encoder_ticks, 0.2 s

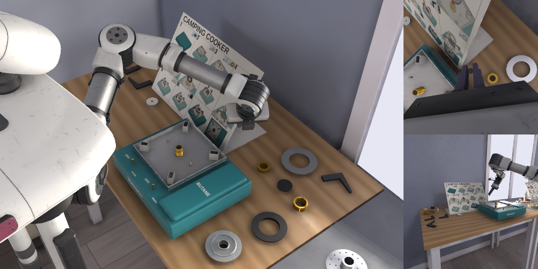R joints -39 111 98 111 100 90 59, 761 -48 149, 34 37 -86, 75 -66 0, 11. Torso joints 600. Base. Camera -52 -668 1089, 51 50 -70, 69 -72 -1
1610,3306,3164,3310,3184,3076,2723,11,600,0,0,2048

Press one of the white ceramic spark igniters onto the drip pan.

1557,3324,3139,3421,3147,3104,2614,0,600,0,0,2048
